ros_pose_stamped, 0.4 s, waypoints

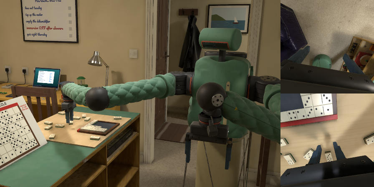R 234 -899 66, -1 1 -100, 99 13 0, 39. L 873 54 241, 0 0 -100, 0 -100 0, 110. Base. Camera 1747 163 652, -91 -35 -22, -36 93 1
right_pose: {position: {x: 0.2344, y: -0.8992, z: 0.0657}, orientation: {x: -0.660, y: -0.751, z: -0.002, w: 0.005}}
right_gripper: {position: 0.0389}
left_pose: {position: {x: 0.8725, y: 0.0538, z: 0.2412}, orientation: {x: -1.000, y: 0.000, z: 0.000, w: 0.001}}
left_gripper: {position: 0.1100}
base: {forward: 0.0000, left: 0.0000, turn_left: 0.000}

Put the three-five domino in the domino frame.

right_pose: {position: {x: 0.2360, y: -0.9767, z: 0.0506}, orientation: {x: -0.650, y: -0.760, z: 0.001, w: 0.001}}
left_pose: {position: {x: 0.8732, y: 0.0538, z: 0.2420}, orientation: {x: -1.000, y: 0.000, z: 0.001, w: 0.001}}
base: {forward: -0.0001, left: 0.0000, turn_left: 0.000}
